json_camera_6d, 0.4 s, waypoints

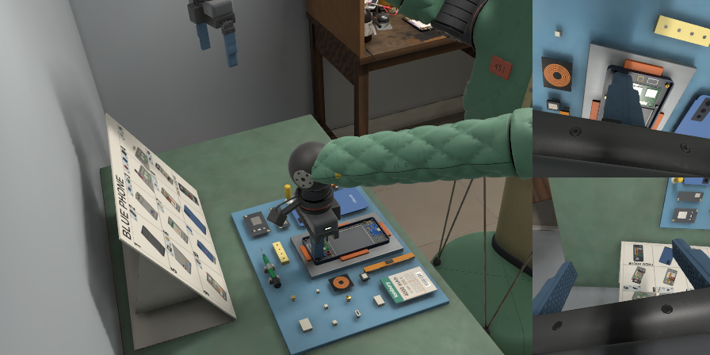R -103 -269 1191, 10 80 60, 55 46 -70, 110. L 102 146 1105, 10 80 60, -31 -55 78, 0. Camera 829, -10 -80 -60
{"right": {"position": [-0.103, -0.269, 1.191], "rotation": [0.832, -0.398, 0.388, 0.546, 0.457, -0.702], "gripper": 0.110}, "left": {"position": [0.102, 0.146, 1.105], "rotation": [-0.946, 0.259, -0.194, -0.309, -0.547, 0.778], "gripper": 0.000}}

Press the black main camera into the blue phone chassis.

{"right": {"position": [-0.104, -0.268, 1.191], "rotation": [0.832, -0.399, 0.386, 0.545, 0.457, -0.703], "gripper": 0.110}, "left": {"position": [0.102, 0.145, 1.104], "rotation": [-0.946, 0.261, -0.192, -0.309, -0.547, 0.778], "gripper": 0.000}}
